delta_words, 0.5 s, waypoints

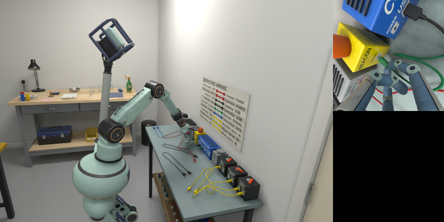R 223 752 1555, 51 85 15, -82 53 -23, 14, tips 0 28 102, 8 2 143, -8 2 143. Base. Camera 795, 1 32 95, 100 -3 0

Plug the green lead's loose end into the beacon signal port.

R right 10 tipaway 0 close 1t500500501i485495491m515495491 B500500500
